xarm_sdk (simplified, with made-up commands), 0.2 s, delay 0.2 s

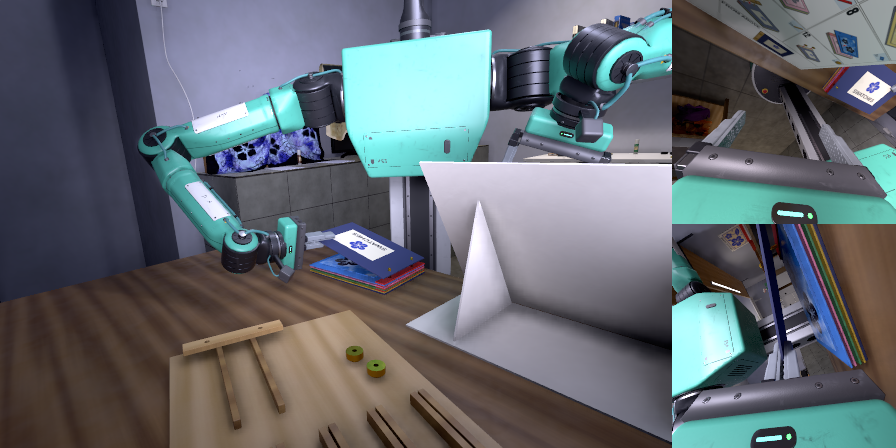R 239 -193 84, -71 70 -6, -13 -22 -97, 2. L 343 217 206, -40 -23 -89, -20 -92 33, 110. Base. Camera 1034 52 312, -94 -27 -23, -26 96 -7
right.set_servo_cartesian([238.8, -192.8, 83.6, -93.8, 14.6, 44.7])
right.set_gripper_position(18)
left.set_servo_cartesian([343.1, 216.8, 205.9, 159.8, 19.1, -18.8])
left.set_gripper_position(850)
base.move(0.0, 0.0, 0.0)

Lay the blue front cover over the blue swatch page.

right.set_servo_cartesian([238.7, -192.7, 77.4, -93.7, 14.7, 44.8])
right.set_gripper_position(0)
left.set_servo_cartesian([342.9, 216.6, 206.0, 159.8, 19.1, -18.8])
